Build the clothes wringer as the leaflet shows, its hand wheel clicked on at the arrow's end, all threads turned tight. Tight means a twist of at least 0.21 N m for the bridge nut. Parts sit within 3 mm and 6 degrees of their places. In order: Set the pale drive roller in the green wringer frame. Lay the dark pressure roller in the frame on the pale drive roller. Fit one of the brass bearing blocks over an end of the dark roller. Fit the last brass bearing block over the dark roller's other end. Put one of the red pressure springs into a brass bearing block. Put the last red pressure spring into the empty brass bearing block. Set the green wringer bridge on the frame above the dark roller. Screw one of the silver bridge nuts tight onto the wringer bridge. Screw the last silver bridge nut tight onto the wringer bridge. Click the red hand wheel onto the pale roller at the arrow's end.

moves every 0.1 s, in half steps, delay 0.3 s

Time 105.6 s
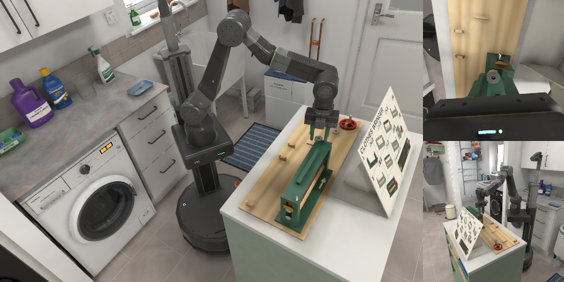C541 R579691451500600500596500471038e509590495

R498498501500402500500
R498498501500438500500
hold
hold
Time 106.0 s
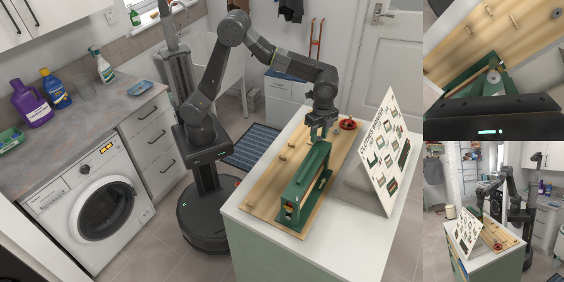C541 R579691451499600500587501549038e509590495

R498500501499500498462
hold
hold
hold
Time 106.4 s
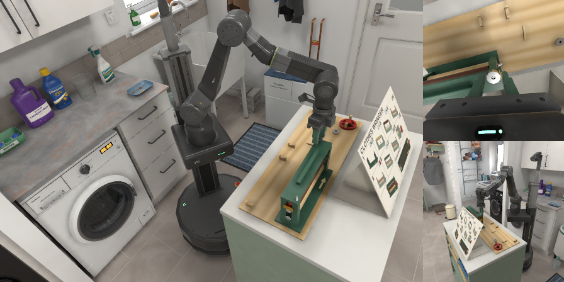C541 R579691451499600500571501571038e509590495

hold
hold
R496498502500546500500
R496498502500590500500
R496498502500604500500
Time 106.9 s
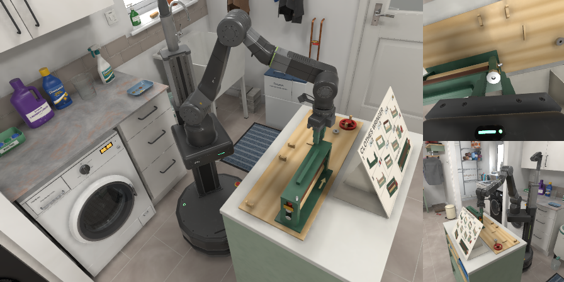C541 R579691451500600499571500571029e509590495

R498496501500606500500
R498496501500606500500
R498496501499606498500
R498496501499606498500
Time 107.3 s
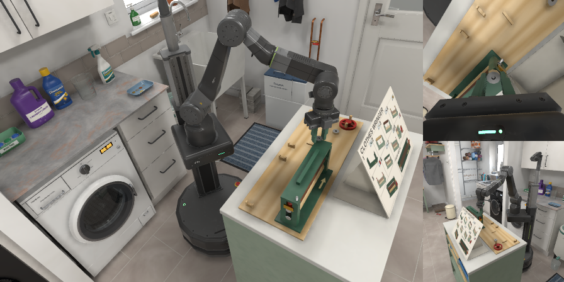C541 R579691451500600500599500514029e509590495

R498496501499606498500
R498496501499606498500
R498496501499606498500
R498496501499604498500
